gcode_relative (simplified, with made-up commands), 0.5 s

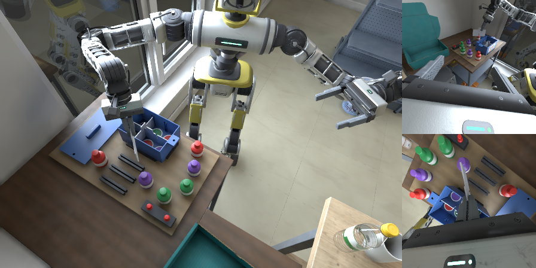R 473 -286 189, 30 14 -94, 43 -90 0, 2. L 385 300 320, 32 -89 -32, -95 -28 -17, 110. Base. Camera 853 -41 837, -53 -3 -85, -13 99 5

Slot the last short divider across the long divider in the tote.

T1 G91 G1 X-36.7 Y26.5 Z-0.3 A-0.2 B-0.2 C-20.5 S0.0
